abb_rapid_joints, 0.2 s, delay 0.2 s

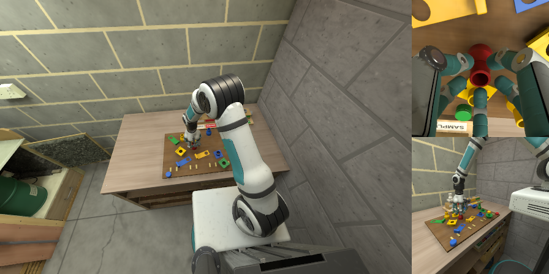R joints -22 42 104 0 33 -20, 544 201 74, 0 0 -100, 74 67 0, 35, tips 0 -26 146, 24 -8 147, 16 21 147, -15 21 147, -24 -8 147. Torso joints 760. Base. Head -7 54. Camera 16 180 876, 58 -7 -81, -12 -99 0
MoveAbsJ [-22.4,42.2,104.4,0.3,33.4,-20.0], vmax, fine, tool0;
g_MoveTo 35.4;
Set_thumb [0.0,-25.6,146.4];
Set_index [24.0,-7.9,146.6];
Set_middle [15.6,20.6,146.7];
Set_ring [-15.2,20.7,146.6];
Set_little [-24.3,-7.8,146.8];
Set_torso [759.9];
Set_base [0.0,0.0,0.0];
Set_head [-6.9,54.3];

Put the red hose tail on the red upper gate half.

MoveAbsJ [-22.4,44.0,103.9,0.3,31.8,-20.1], vmax, fine, tool0;
g_MoveTo 35.3;
Set_thumb [0.0,-25.7,146.4];
Set_index [23.9,-7.9,146.6];
Set_middle [15.4,20.5,146.7];
Set_ring [-15.2,20.6,146.7];
Set_little [-24.6,-8.0,146.9];
Set_base [0.1,0.0,0.0];
